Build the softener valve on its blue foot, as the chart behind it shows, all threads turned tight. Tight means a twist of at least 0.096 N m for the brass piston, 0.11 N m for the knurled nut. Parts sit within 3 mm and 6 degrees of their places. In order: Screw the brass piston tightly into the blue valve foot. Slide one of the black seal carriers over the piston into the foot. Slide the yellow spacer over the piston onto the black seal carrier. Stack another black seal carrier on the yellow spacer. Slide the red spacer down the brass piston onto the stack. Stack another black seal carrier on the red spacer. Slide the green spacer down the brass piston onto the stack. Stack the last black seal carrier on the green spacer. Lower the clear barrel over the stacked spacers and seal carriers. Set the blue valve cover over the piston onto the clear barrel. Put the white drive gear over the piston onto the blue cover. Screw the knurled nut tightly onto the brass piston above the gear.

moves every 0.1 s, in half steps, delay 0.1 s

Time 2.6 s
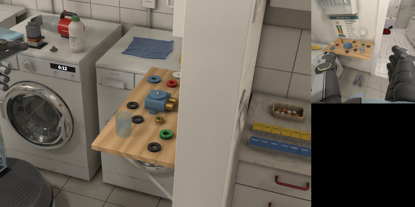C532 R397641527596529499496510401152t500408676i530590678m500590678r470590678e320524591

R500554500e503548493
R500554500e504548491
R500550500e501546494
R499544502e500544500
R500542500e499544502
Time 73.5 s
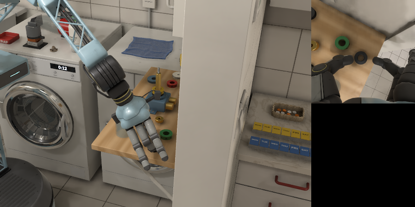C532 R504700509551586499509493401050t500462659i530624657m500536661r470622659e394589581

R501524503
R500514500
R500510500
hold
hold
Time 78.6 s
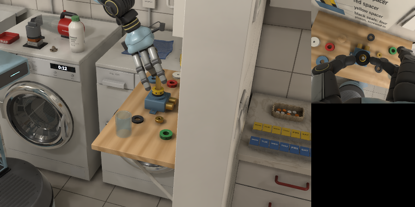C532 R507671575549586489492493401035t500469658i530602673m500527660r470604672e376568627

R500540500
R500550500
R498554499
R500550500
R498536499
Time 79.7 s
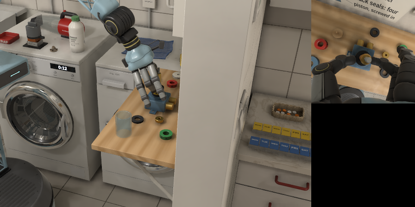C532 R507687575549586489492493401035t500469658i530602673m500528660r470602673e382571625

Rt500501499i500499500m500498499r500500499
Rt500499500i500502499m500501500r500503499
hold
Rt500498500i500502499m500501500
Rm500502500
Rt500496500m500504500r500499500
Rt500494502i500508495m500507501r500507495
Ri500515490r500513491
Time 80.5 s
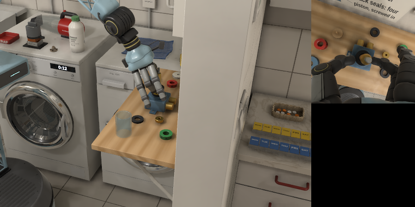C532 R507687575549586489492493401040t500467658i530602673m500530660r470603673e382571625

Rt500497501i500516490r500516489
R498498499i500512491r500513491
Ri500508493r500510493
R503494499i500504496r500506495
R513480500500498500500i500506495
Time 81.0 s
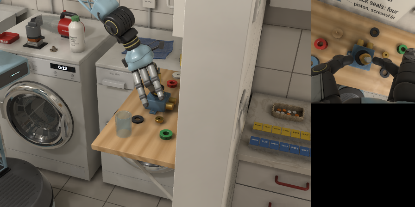C532 R507687575549586489492493401050t500462659i530618663m500535661r470622660e382571625

R529464500497492501500r500502498
R557456507492484503500r500503497
R584458518488476503500i500503497
R595470543485470504500r500504496
R585484564487468500500
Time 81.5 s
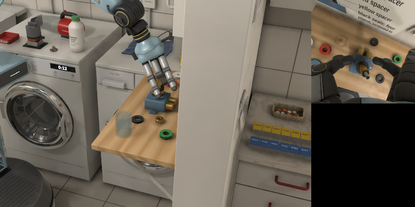C532 R518679576549587490502488401050t500462659i530624658m500535661r470622660e387575626

R558502587492470494500i500503497e523520517
R533518599498476490500
R505532602507482486500
R484542599512488484500
R468554582515492483500
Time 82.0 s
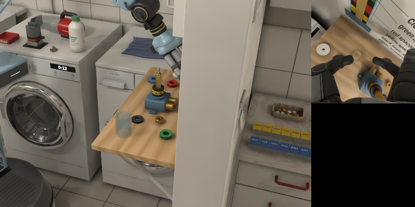C532 R531680598554584498525482405050t500462659i530622659m500536661r470622660e391579629

R460560572517494484500
R463562549515496487500e484486440
R472558527511498492500
R485542513
hold
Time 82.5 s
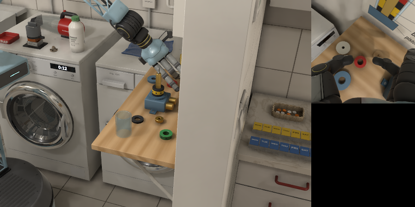C532 R523695615564576509527489404050t500462659i530622659m500536661r470622660e387575619

hold
hold
R500500500
R500500500501500498500
R500504500
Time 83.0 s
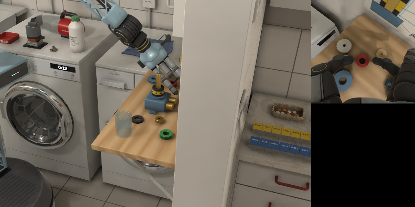C532 R523697615564576510527490404050t500462659i530622659m500536661r470622660e387575616

R500518496
R500528496
R501532498
R501528498
R500522500
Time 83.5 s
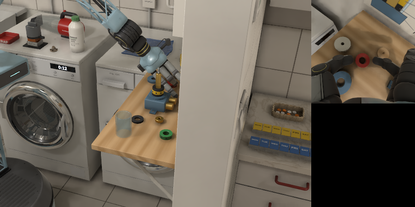C532 R523702614565576510527490404050t500462659i530622659m500536661r470622660e389577612

R500514500
R498506499r500503497
hold
Rt500500501
Rr500504496
Rt500503500i500503497m500497499r500503497
Rt500505499m500495499
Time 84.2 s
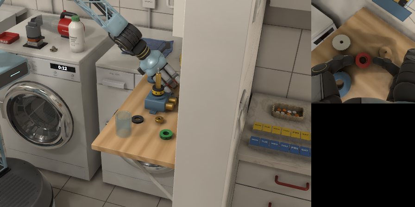C532 R523704615565576510527490404050t500463659i530622659m500535661r470622659e390578609

hold
Ri500503497m500496499
Rt500503500m500495500
Rt500505500m500495500
Rt500502500m500499499
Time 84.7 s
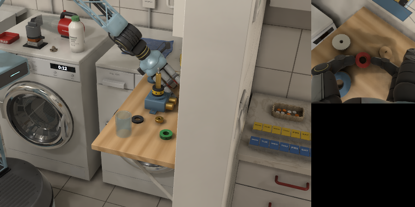C532 R523705615565576510527489404039t500467658i530621660m500530660r470622659e390578609

Rt500503499i500502498m500496498r500501499
Rt500505498i500498502m500492496r500497503
Rt500506498i500494505m500490496r500493506
R500500500t500506498i500492506m500490496r500490508
R500492500i500492506m500491497
R503480504t500506498i500494504r500490508
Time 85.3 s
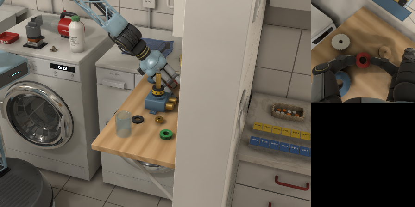C532 R523704614565576509527488404036t500469657i530615665m500528659r470620662e390578610

R510464507i500494504r500491506
R518444504i500495503
R526422497499498502500t500503499i500494503m500494498r500496502
R525410485496500503500i500497502m500496499r500495503
R518404471496506503500i500498501
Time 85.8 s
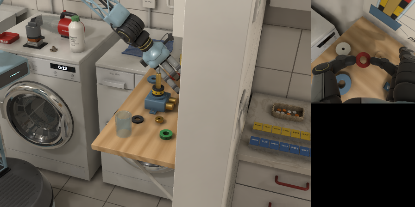C532 R526693615564576510528489405036t500469658i530606671m500529660r470607670e388575618

R505406456496512503500i500498501
R492412441497516501500i500500499m500495498r500499500
R481420433497516501500i500499500m500494498r500499500
R471430426500518500500t500504499i500496502m500493498r500498501
R462442422500520500500i500493503m500492497r500495502
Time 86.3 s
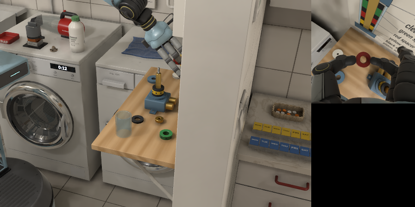C532 R527671603564577503519488403036t500470658i530603672m500529660r470603673e381571627

R454452419500520500500t500505498i500494503m500491496r500495503
R446464422501520498500t500506498i500496502m500490496r500495502
R442478422501522498500r500496502
R444496431501520498500t500504498i500498501m500493497
R457514451501514498500t500505498m500492497
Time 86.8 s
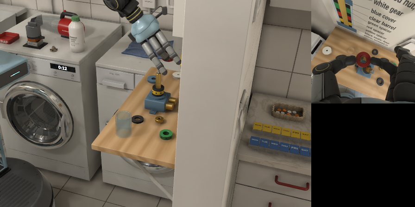C532 R514659582564576492501489401036t500470658i530596676m500528660r470596676e370564625

R471522468501510498500t500504498m500493497r500499500
Rt500502499m500496498
R497504496i500503499r500503498
Ri500505498r500505497
Ri500505497r500506497
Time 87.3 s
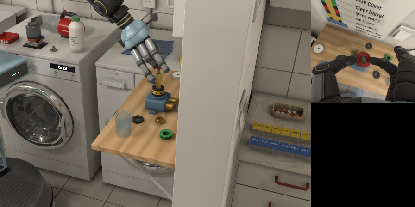C532 R508662575564576488493490401036t500470658i530596676m500529660r470595676e367562624

R499504502497500501500
R498510504491500500500
R497520505487500500500i500502499r500502499
R497530505486500502500
R499536502488500501500
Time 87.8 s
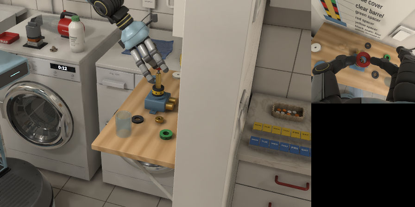C532 R508664575564575484493485401036t500470658i530601673m500529660r470601673e367563626

R500532500
R498528499
R498528499
R500534500
R500538500
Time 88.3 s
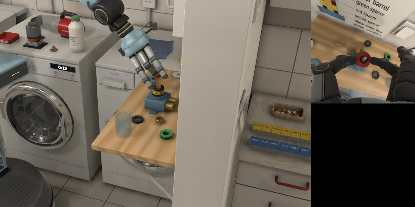C532 R507672575564574480493480402036t500470658i530602673m500528660r470602672e371565628

R499542502
R500544500
R500540500
R498526499t500503499i500501500m500495499
R499514502
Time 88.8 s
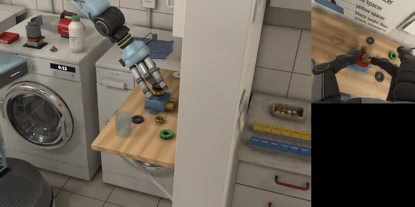C532 R508683575564575480493479402036t500470658i530602673m500529660r470602672e375567624

R500506500
R500506500t500503499i500499500m500494498
Rt500504499i500497501m500493498r500497502
Ri500495502m500492497r500496503
Rt500505498i500495503m500491497r500495503
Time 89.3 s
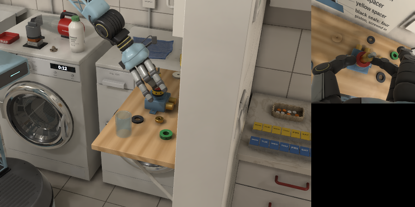C532 R508684575564574480493479402036t500470658i530601673m500529660r470601673e375567623

Rt500503499i500498501m500494498r500498501
Rt500501500i500502499m500499500r500502498
R499502502t500499500i500503498m500501500
Rr500503498
Rt500498500m500501500
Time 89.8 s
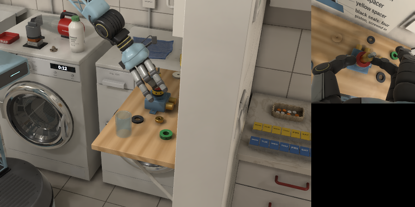C532 R508684575564574480493479402036t500470658i530600674m500529660r470599674e375567623

Rt500498500m500502500
Rt500495500m500505500
Rt500494502i500511494m500507502r500510494
Ri500514491r500514492
Ri500515490m500502501r500514491
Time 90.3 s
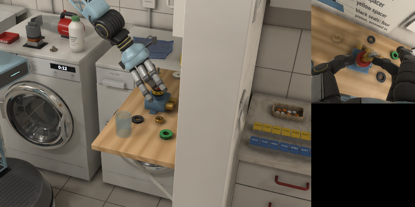C532 R507685575564575480493479402045t500466658i530603672m500534660r470603672e375567623

Ri500512491r500511492
R500498500i500510492m500499500r500510493
R496492500504504502500i500506495r500507495
R487476500509512504500i500504497r500505496
R470464499514522507500
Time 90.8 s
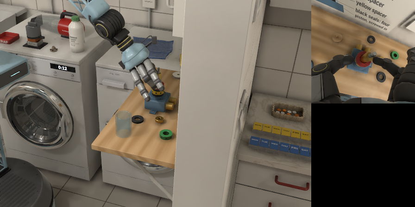C532 R507684575563575480492480402050t500463660i530622659m500536662r470623659e375567624

R449460491517532510500i500502499r500503497e474490554
R433468482521540512500r500504496
R427482463524548516500
R428498451524552516500
R439516438523556517500
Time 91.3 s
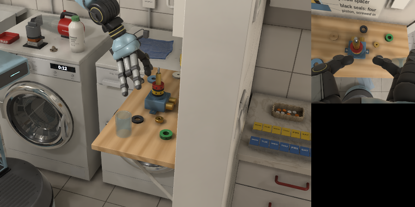C532 R494677572550583477465495406050t500463660i530625657m500536662r470622660e370565636

R449530430521560517500
R472546429516562517500
R491556434513562515500
R515564445508562515500e605580503
R530566459507560514500e595576481
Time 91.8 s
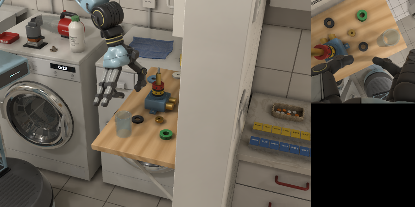C532 R483685555525593473423503437050t500463660i530625657m500536662r470622660e385575642

R533562476504548511500e577566477
R528554491502534505500e559556492
R515530501499518502500e532534502
R506510501e512514503
R500498500500500500500
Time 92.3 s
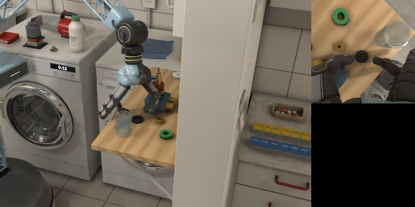C532 R489699550506595470405497470050t500463660i530625657m500536662r470622660e403591639

hold
hold
R499516502
R498530504
R500534504
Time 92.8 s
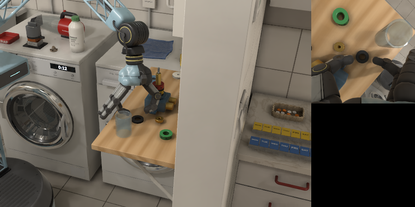C532 R489700550506595470405497470050t500463660i530625657m500536662r470622660e403592639

R501524503
R498516499
R498510499
R498506499
hold
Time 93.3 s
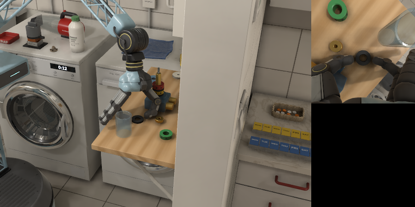C532 R489706550507595470405497470050t500463659i530625657m500536662r470622660e405594640

hold
Rt500503499m500496498r500503497
Rt500504499m500495498
hold
Rt500503500m500495500
Rt500504500m500495500
Rt500506500m500495500
